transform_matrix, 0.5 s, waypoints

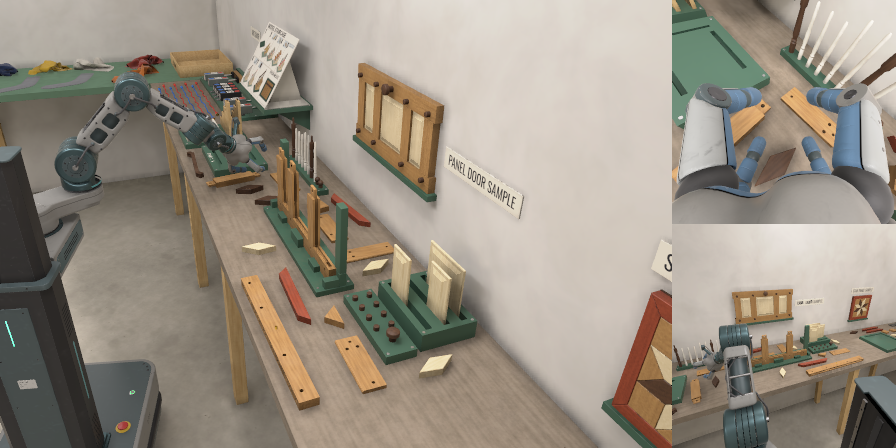R 461 -629 111, 67 -46 -59, -74 -52 -43, 85, tips 0 -52 157, 52 0 157, 0 52 158, -52 0 158. Base. Camera -1435 -687 888, 87 -11 -49, -12 -99 2
matrix: 0.110 -0.737 0.667 0.461 -0.718 -0.523 -0.459 -0.629 0.687 -0.428 -0.587 0.111; gripper: 0.085; thumb: 0.000 -0.052 0.157; index: 0.052 0.000 0.157; middle: 0.000 0.052 0.158; ring: -0.052 0.000 0.158
base: 0.000 0.000 0.000

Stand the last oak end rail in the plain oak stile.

matrix: 0.116 -0.732 0.671 0.459 -0.717 -0.529 -0.454 -0.630 0.687 -0.429 -0.586 0.111
base: 0.009 0.000 0.000
